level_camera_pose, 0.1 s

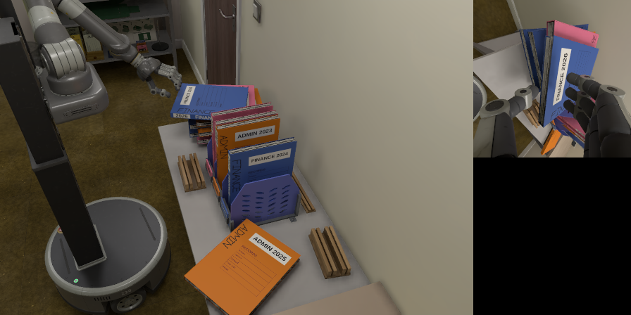R -280 956 1516, 73 68 -8, 69 -73 0, 51, tips 0 -38 175, 30 35 178, 0 36 178, -30 36 178. Base. Camera 1181, 1 67 74, 100 -1 0
R430739629573568492569427500051t500500500i500500500m500500500r500500500 B500500500

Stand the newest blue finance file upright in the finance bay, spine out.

R430743628578562492562421496051i500500499
